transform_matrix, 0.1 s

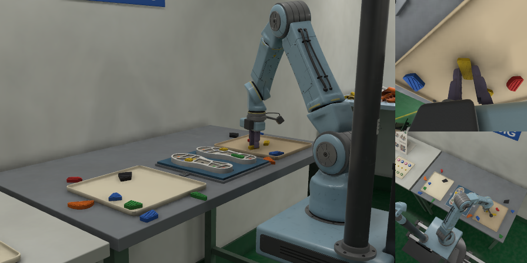R 451 -200 22, 0 0 -100, 93 -36 0, 19. Base. Camera -365 1087 382, 63 -75 -20, -76 -65 0
matrix: 0.360 0.933 0.002 0.451 0.933 -0.360 -0.004 -0.200 -0.003 0.003 -1.000 0.022; gripper: 0.019
base: 0.000 0.000 0.000

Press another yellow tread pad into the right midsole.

matrix: 0.348 0.938 0.002 0.452 0.938 -0.348 -0.004 -0.192 -0.003 0.003 -1.000 0.033; gripper: 0.010
